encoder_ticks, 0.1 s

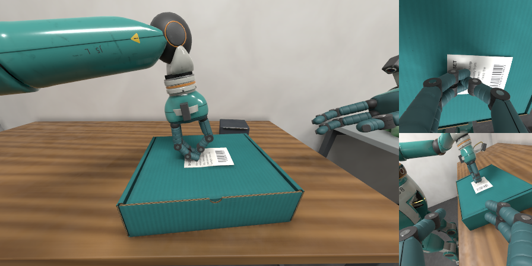R joints 30 56 -7 85 -53 90 -146, 426 -257 991, -6 94 -35, 94 -7 -34, 65, tips 0 -42 145, 12 41 147, -12 41 146. L joints 72 29 -55 87 -108 90 -20, 479 8 898, 3 -18 -98, 7 -98 18, 0, tips 0 0 142, 12 0 144, -12 -2 144. Torso joints 484. Base. Head 0 24. Camera 200 0 1075, 91 0 -40, 0 -100 0
2385,2687,1972,3013,1440,3071,391,65,0,-42,145,12,41,147,-12,41,146,2871,2382,1428,3040,816,3076,1818,0,0,0,142,12,0,144,-12,-2,144,484,0,0,2048,2048,2319

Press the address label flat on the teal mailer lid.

2387,2688,1972,3011,1440,3072,390,65,0,-42,145,12,41,147,-12,41,146,2877,2366,1421,3025,812,3073,1822,0,0,-17,131,12,14,137,-12,11,138,484,0,0,2048,2048,2319
